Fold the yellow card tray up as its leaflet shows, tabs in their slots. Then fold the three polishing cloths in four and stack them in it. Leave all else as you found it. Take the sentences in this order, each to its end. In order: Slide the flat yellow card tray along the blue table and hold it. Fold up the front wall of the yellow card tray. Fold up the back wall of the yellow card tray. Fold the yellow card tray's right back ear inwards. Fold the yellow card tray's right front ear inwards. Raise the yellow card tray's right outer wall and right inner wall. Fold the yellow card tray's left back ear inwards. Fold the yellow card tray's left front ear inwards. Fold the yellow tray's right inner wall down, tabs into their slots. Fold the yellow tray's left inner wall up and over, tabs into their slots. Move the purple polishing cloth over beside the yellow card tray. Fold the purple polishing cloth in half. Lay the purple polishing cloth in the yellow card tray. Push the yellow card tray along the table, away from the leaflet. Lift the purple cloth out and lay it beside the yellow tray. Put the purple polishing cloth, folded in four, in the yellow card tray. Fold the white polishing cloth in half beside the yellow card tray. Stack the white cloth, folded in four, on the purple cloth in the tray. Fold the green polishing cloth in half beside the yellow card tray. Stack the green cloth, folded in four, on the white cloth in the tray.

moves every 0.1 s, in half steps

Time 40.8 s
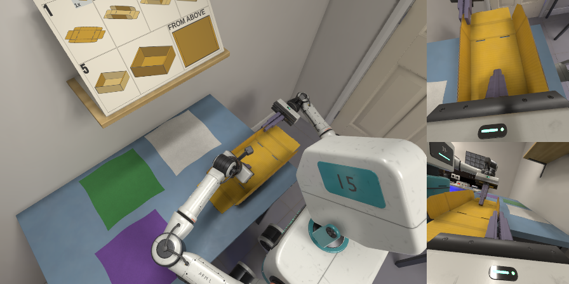C557 R560732418424500434435487575005e639735392 L541741374543581539567501425000e472695284

R506504490523498519500
R508506491523498519500
R508506491521498518500
R508506491521500518500e510504495
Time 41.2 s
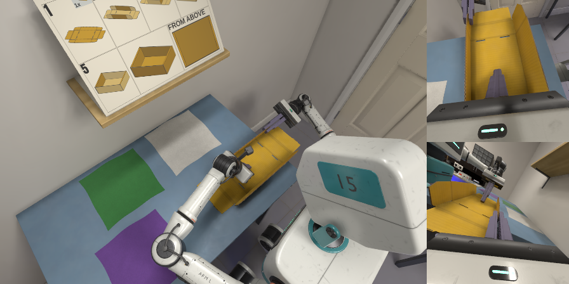C557 R561732416425500434439465571005e640737390 L541741374543581539567501425000e472695284

R505508492521500518500e517498496
R505508492521498518500e511498498
R505508492521498518500
R505508492523498519500
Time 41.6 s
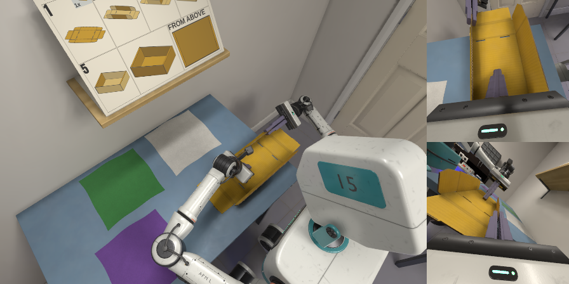C557 R563734414425499434445445563004e643737389 L541741374543581539567501425000e472694284

R504510493523500519500
R504510493521500518500
R504512493523498517500e509498496
R504512493521498516500e513494501
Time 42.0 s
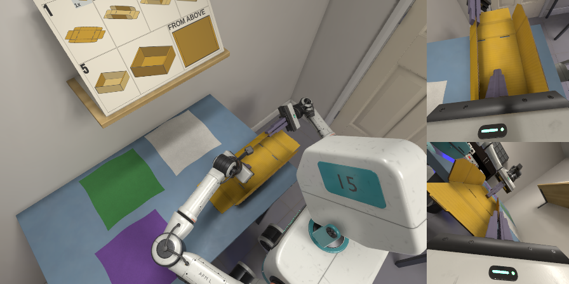C557 R564735413425499434455428552004e644738388 L541741374543581539567501425000e472694284

R503510495517500514500e508498498
R503510495514498511500
R503512495510498506500
hold
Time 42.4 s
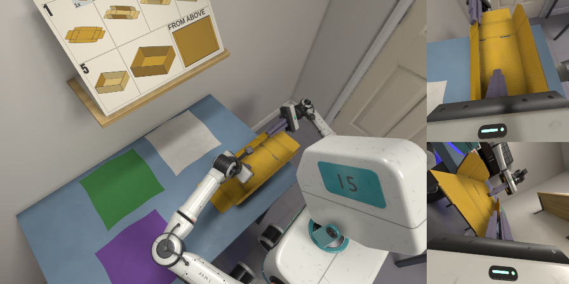C557 R564735412424499435463418545006e645738387 L541741374543581539567501425000e472694284

R499502502498500499500
hold
hold
hold
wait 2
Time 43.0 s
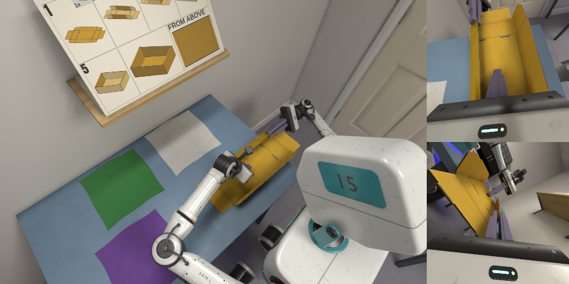C557 R564735412424498435463419546006e645739387 L541741374543581539567501425000e472694284

R501504498493498488510
R501504498485496479507
R500500500479496477500
R497496505476498478500
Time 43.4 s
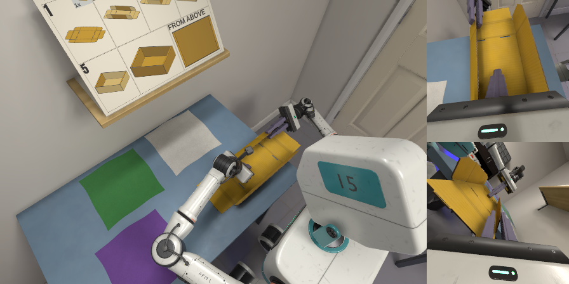C557 R564735412425500434454428552013e645737388 L541741374543581539567501425000e472694284

R493494507476500478500
R492494509475500477507
R491494511475500477500
R491496511475500477513
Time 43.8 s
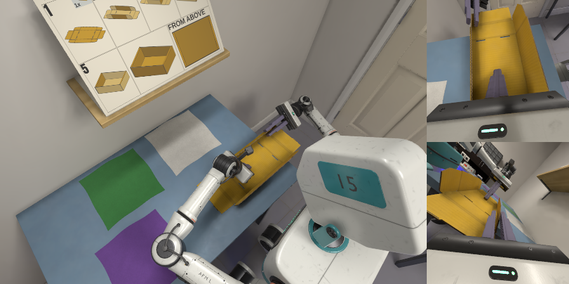C557 R563734414425500434443449564019e644735390 L541741374543581539567501425000e472694284

R491498511475500477500
R494498510475500477506
R491498511475500477500
R491500511476500478506
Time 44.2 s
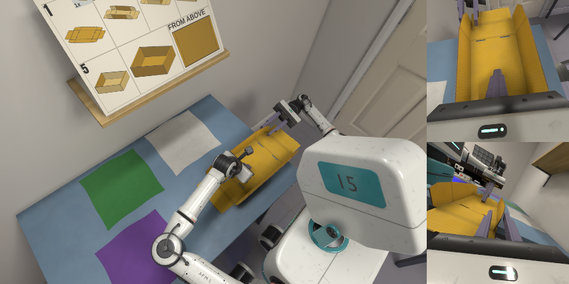C557 R561733416425501434436473572032e643732393 L541741374543581539567501425000e472694284

R491502511476500478500
R491504511475500477500
R491504511475502477500
R492504509475502479500
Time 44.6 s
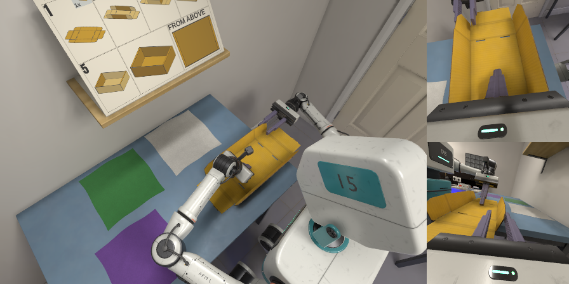C557 R559733418425501434434499575038e640731395 L541741374543581539567501425000e472694284

R495504508479500482500
R493504507482500484500
R495504504488500490500
R498502503
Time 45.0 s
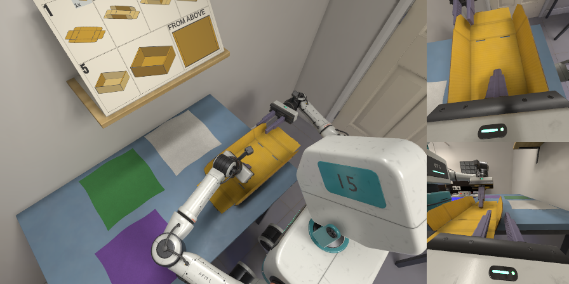C557 R558734419425500433434517574038e639730396 L541741374543581539567501425000e472694284

R499500502498500499500
hold
hold
hold
hold
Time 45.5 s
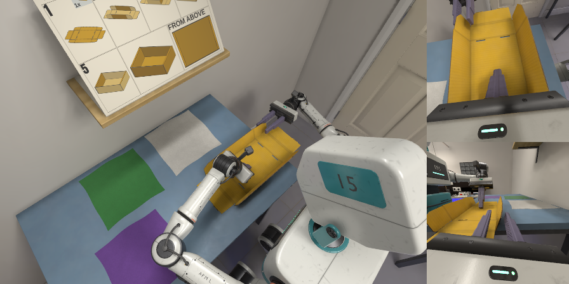C557 R558734419425500433434518573038e639730396 L541741374543581539567501425000e472694284

R506502499503502499500
R510504495
R516504494504500498500
R520504491507500497500
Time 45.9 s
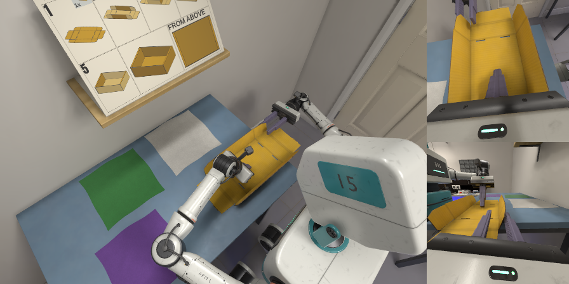C557 R560734418425503434435516575038e642730395 L541741374543581539567501425000e472694284

R523504486509500496500
R523502482510500495500
R520500480513500494500
R517498477516498494500
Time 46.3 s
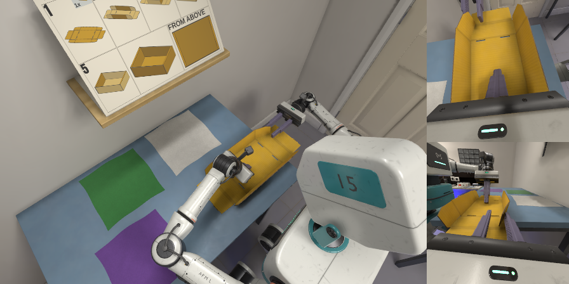C557 R565734414425512435436511576039e651727392 L541741374543581539567501425000e472694284

R513498475516498494500
R510498473515498495500
R507500471515498495500
R502500471514498492500
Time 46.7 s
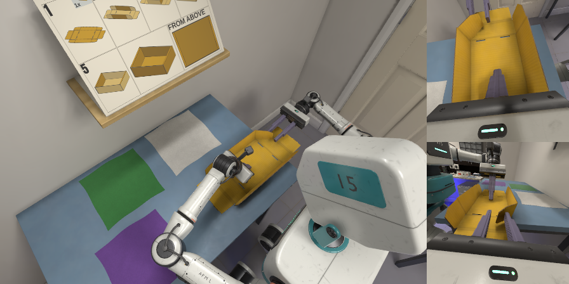C557 R567734408426524437436505576038e660723390 L541741374543581539567501425000e472694284

R497498472514498492500
R494498472513496494500
R490498475512496496500
R486500477509498496500
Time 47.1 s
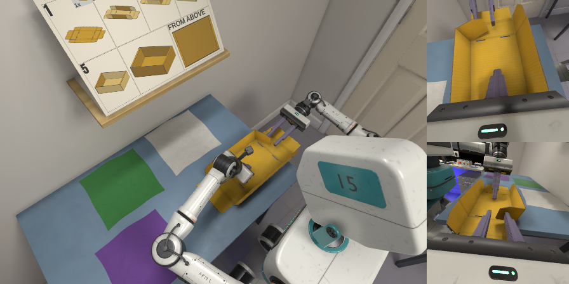C557 R565733402429533438434500575038e664719389 L541741374543581539567501425000e472694284

R482500477
R478500479
R476502482
R475502484500500500500
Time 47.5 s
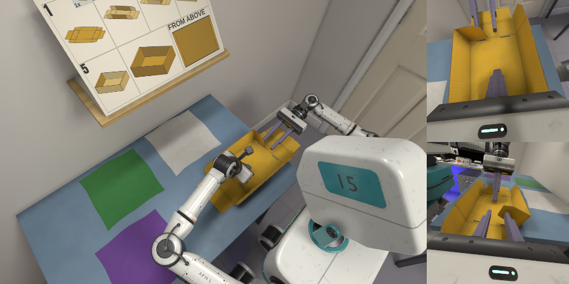C557 R560733397429534438434500575038e664720389 L541741374543581539567501425000e472694284

R474502486
R473502487
R474500493
R476498497
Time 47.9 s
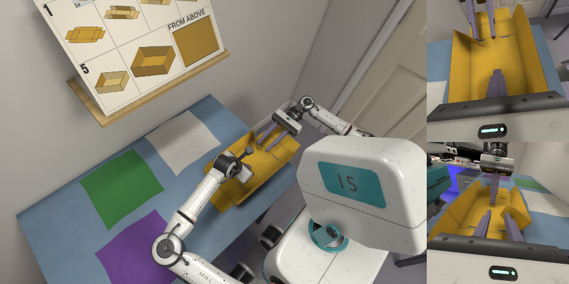C557 R555733395429535438434500575038e661721390 L541741374543581539567501425000e472694284

R482498498
R487502499
R492502502
hold
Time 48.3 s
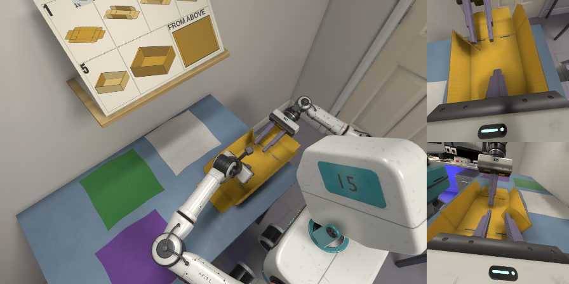C557 R552733394429534438434500575038e659723391 L541741374543581539567501425000e472694284

R499502502
hold
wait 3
R499504502
hold
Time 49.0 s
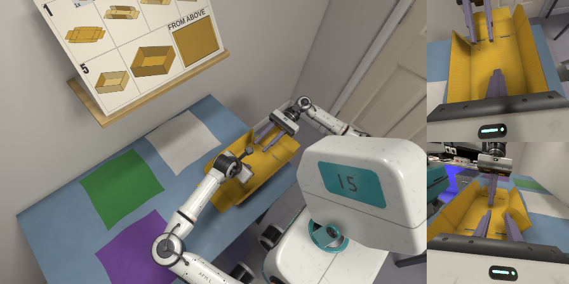C557 R552733394429534438434500575038e659723391 L541741374543581539567501425000e472694284

hold
hold
R508500505
R518500509
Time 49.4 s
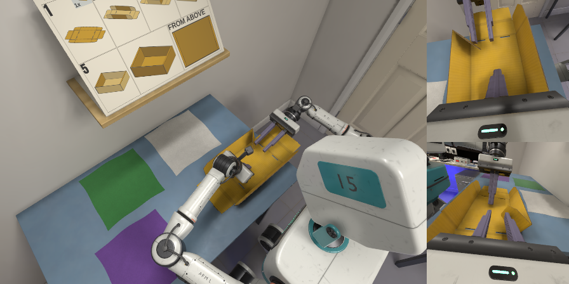C557 R554733395429534438434500575038e659723391 L541741374543581539567501425000e472694284

R528500515
R535498520
R541500521
R544502523
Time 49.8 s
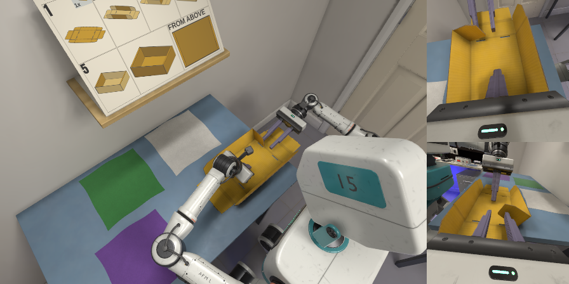C557 R562733399429534439435500576038e663720389 L541741374543581539567501425000e472694284

R543504525
R544504523498500499486
R547504516498498503500
R548504507497498508470
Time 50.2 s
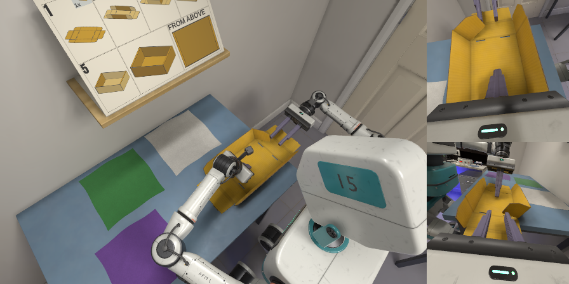C557 R572734403429532438434499575038e667718388 L541741374543581539567501425000e472694284

R548504502498498511500
R549504501498498511467
R549504498497498508500
R548504492497498508500
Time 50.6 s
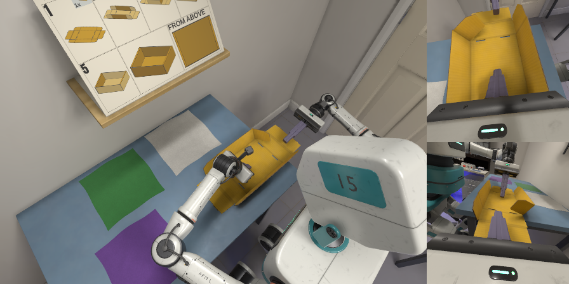C557 R583734403427526437434495575000e671720382 L541741374543581539567501425000e472694284

R546504487499496509500e518510476
R546504484498496506500
R545504481498498506500
R543504477499498509500
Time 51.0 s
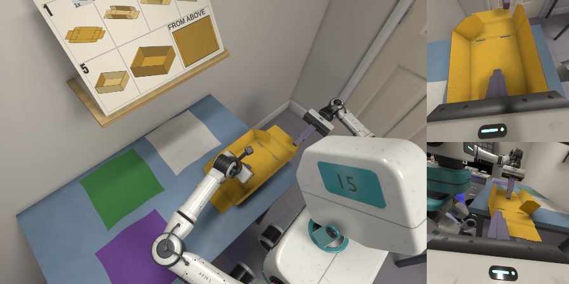C557 R593735399426521436434491574000e675723376 L541741374543581539567501425000e472694284

R538504470499498509500
R530504464498498511500
R519504462498498511500
R506502464498498511500
